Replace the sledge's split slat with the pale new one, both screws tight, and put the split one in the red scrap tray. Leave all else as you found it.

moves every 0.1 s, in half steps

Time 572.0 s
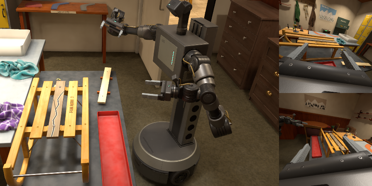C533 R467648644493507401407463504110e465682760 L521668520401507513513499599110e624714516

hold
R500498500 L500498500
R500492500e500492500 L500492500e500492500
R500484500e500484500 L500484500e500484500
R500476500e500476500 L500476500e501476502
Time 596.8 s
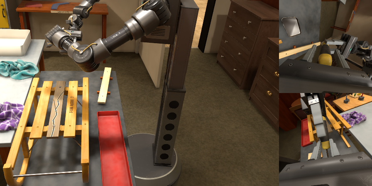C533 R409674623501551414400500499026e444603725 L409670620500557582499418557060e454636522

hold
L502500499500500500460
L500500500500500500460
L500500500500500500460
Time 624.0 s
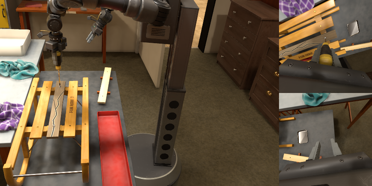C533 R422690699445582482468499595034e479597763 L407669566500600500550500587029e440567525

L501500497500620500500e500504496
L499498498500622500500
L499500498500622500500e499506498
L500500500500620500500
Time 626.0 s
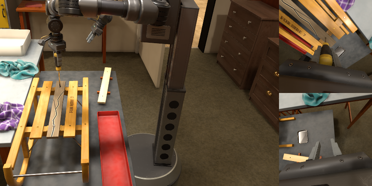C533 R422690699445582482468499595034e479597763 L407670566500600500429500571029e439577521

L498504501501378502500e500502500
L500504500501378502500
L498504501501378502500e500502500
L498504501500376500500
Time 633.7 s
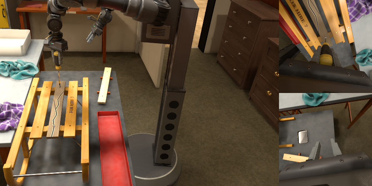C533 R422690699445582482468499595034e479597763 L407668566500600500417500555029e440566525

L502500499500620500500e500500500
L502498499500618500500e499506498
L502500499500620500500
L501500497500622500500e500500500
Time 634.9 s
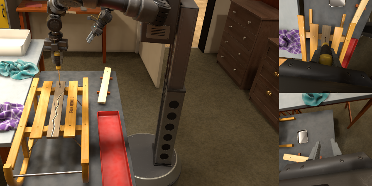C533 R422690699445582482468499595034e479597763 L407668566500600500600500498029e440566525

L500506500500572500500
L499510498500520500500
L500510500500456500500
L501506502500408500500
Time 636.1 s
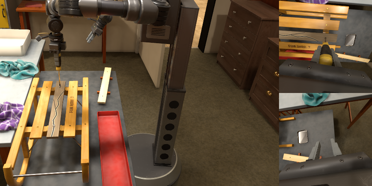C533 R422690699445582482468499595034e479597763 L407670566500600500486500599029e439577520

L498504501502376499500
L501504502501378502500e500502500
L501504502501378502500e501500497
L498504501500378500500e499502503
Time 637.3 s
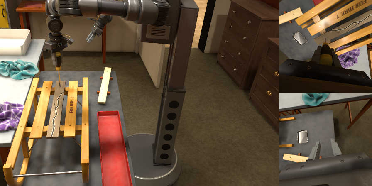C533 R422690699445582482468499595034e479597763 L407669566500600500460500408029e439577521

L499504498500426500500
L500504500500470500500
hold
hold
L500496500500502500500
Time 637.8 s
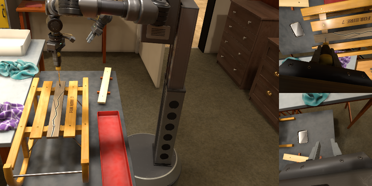C533 R422690699445582482468499595034e479597763 L407669566500600500482500402029e439577521

L500488500500512500500
L500488500500550500500
L501494502500588500500e501478506
L501500502500610500500
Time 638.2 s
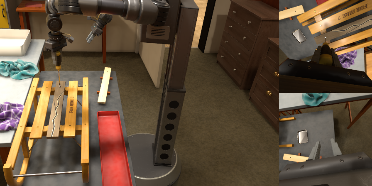C533 R422690699445582482468499595034e479597763 L407668566500600500451500413029e439574521

L503500501500618500500
L502498499500622500500e501474508
L500498500500622500500
L500500500500620500500e501472513
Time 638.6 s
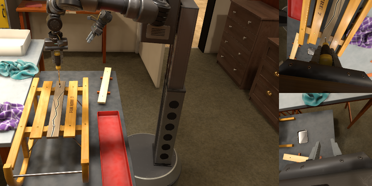C533 R422690699445582482468499595034e479597763 L407668566500600500402500481029e440569523

L502500499500620500500
L502498499501622502500e502488504
L502498499500620500500
L501500497500620500500e501500497
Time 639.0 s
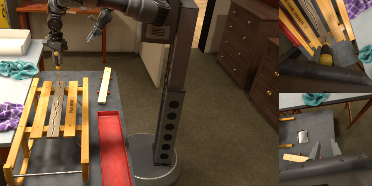C533 R422690699445582482468499595034e479597763 L407668566500600500422500562029e440566525

L499500498500620500500
L500500500500622500500e500504496
L502498499500624500500
L502498499500622500500e500504496
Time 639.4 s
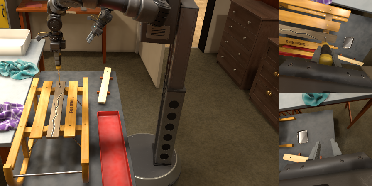C533 R422690699445582482468499595034e479597763 L407668566500600500497500600029e440566525

L502498499500622500500
L499500498500620500500e500504496
L499500498500622500500
L499500498500620500500e500504496
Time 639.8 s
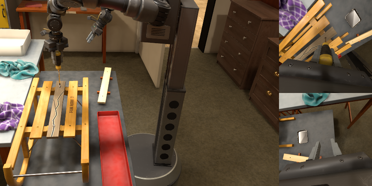C533 R422690699445582482468499595034e479597763 L407668566500600500574500567029e440566525

L500498500500622500500
L500500500500620500500e500506496
L500500500500612500500
L500506500500574500500
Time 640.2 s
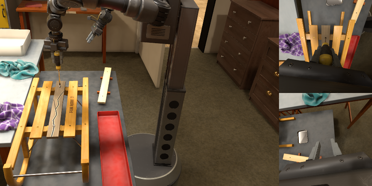C533 R422690699445582482468499595034e479597763 L407668566500600500599500488029e440566524

L500510500
L500510500
hold
hold
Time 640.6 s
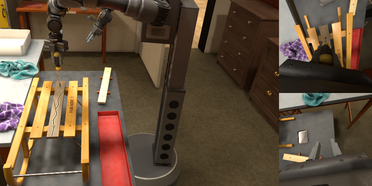C533 R422690699445582482468499595034e479597763 L407669566500600500597500476029e439567525

hold
L500502500502496499500
L500504500502468499500
L502504499500436500500
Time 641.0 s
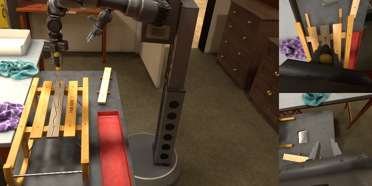C533 R422690699445582482468499595034e479597763 L407669566500600500600500490029e439567525

L503504501500420500500
L502504499502420499500
L500504500502422499500
L500504500500420500500
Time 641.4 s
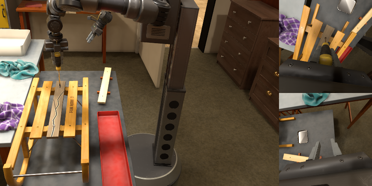C533 R422690699445582482468499595034e479597763 L407669566500600500589500545029e439571523

L500504500500420500500
L502504499500420500500
L502504499500420500500e500516491
L500504500502420499500
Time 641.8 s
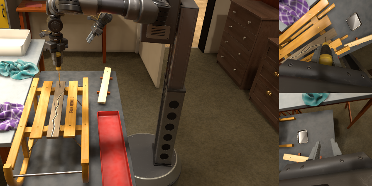C533 R422690699445582482468499595034e479597763 L407669566500600500552500586029e439574521

L500504500502420499500
L501504502500420500500
L501504502500420500500e500512496
L501504502500420500500e500502500
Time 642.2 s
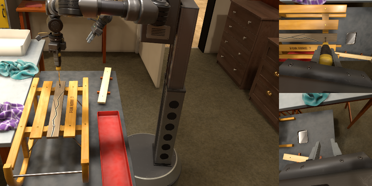C533 R422690699445582482468499595034e479597763 L407669566500600500498500600029e439577520

L500504500500422500500e500498500
L500504500500422500500
L500504500502420499500e500506500
L500504500502420499500e500496504
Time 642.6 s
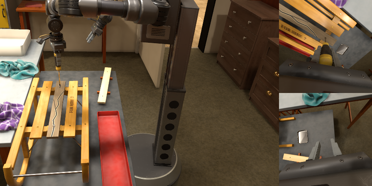C533 R422690699445582482468499595034e479597763 L407669566500600500446500584029e439577521

L500504500500420500500
L501504502500420500500
L500504500500420500500e500506496
L500504500500420500500e500494500
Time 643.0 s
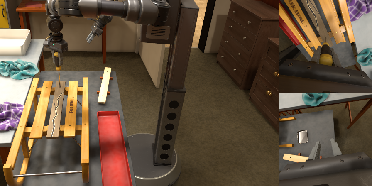C533 R422690699445582482468499595034e479597763 L407669566500600500409500542029e439577520

L500504500500422500500
L500504500500422500500e500506496
L498504501500420500500e500496500
L497506499502420499500
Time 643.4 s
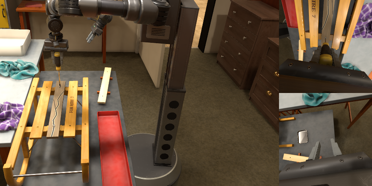C533 R422690699445582482468499595034e479597763 L407669566500600500401500488029e439577521

L499506498500420500500e500508496
L500506500500420500500e500500500
L500506500500420500500e500496500
L500506500500420500500
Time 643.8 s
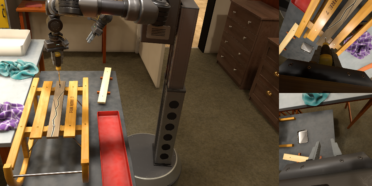C533 R422690699445582482468499595034e479597763 L407669566500600500423500437029e439576521

L499506498500420500500e500508496
L499506498500420500500e501496497
L499506498500422500500
L500506500500426500500
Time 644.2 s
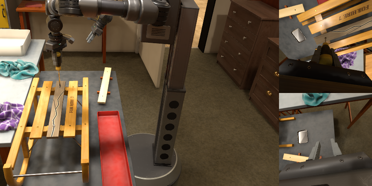C533 R422690699445582482468499595034e479597763 L407669566500600500468500405029e439577521

L499506498500452500500e500508496
hold
hold
hold
L500496500
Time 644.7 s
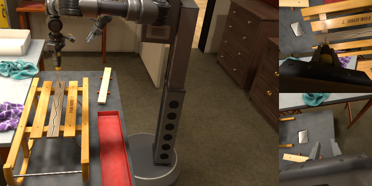C533 R422690699445582482468499595034e479597763 L407669566500600500482500402029e439577521

L502488499500502500500
L501476493500510500500
L504470485500522500500
L507470471500544500500
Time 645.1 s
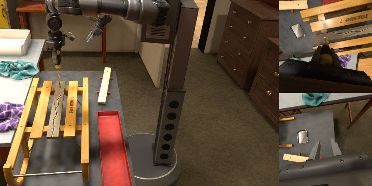C533 R422690699446582482468499595034e479597763 L407666565500600500474500403029e440574519

L509474456500566500500
L510480440500590500500e524466456
L511484432500604500500e529464452
L513488426500610500500e532470448
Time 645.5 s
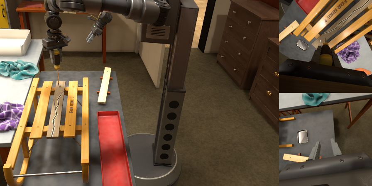C533 R422690699446582482468499595034e479597763 L409661554500600500424500435029e445568510

L513490426500612500500e532474450
L515494427500614500500e533476452
L514496428500614500500
L513498426498614501500e534498449
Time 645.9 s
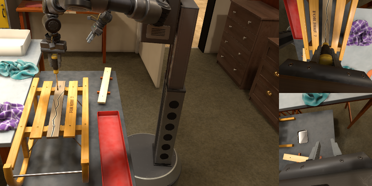C533 R422690699445582482468499595034e479597763 L412660539500600501400500510029e452563500

L513500426498612501500
L513500426500612500500e535508451
L512498424500614500500e539506450
L515500425500614500500e537506455
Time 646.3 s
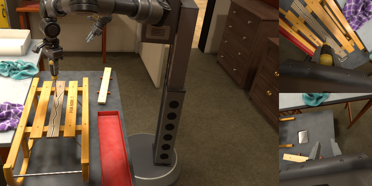C533 R422690699445582482468499595034e479597763 L415660523500600501438500578029e460565490

L514500428498614501500e538510457
L513500426498614501500e537506461
L513500426500612500500e536508464
L511500427500612500500e534508467
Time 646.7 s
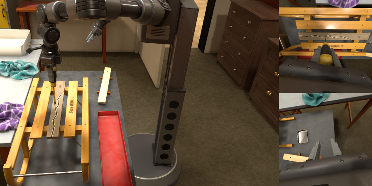C533 R422690699445582482468499595034e479597763 L418660508500600500514500599029e467566482

L513502426500614500500e533506470
L513504426500614500500e533512470
L513504426500612500500
L512504433498604501500
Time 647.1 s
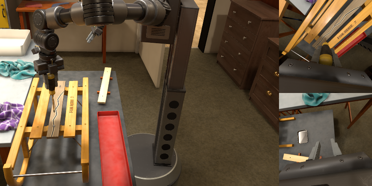C533 R422690699445582482468499595034e479597763 L421661493500600501582499558029e474568476

L509502441498594501500e526512480
L508502455500572500500e518512485
L506502469500548500500
L502500484500526500500
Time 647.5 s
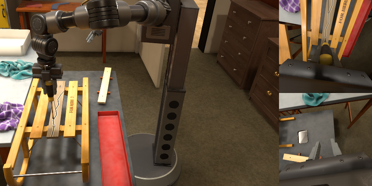C533 R422690699445582482468499595034e479597763 L422661483500600501600500509029e478570473

hold
hold
hold
hold
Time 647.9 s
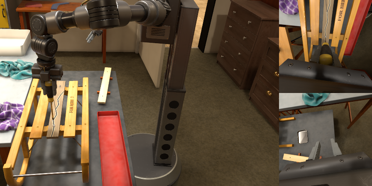C533 R422690699445582482468499595034e479597763 L422662482500600500600500505029e478570473

hold
hold
L501512502500502500500
L502526504
L501532502
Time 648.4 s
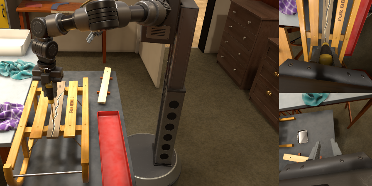C533 R422690699445582482468499595034e479597763 L423665482500600500600500504029e478571473

L500526500
L500520500
L500514500498498501500
L501510502498490501500
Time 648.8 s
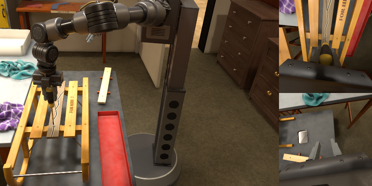C533 R422690699445582482468499595034e479597763 L422669482500600500600500505029e477573473

L501508502500476500500e504522494
L503506501500448500500e506522493
L501504497500422500500
L500502500500402500500
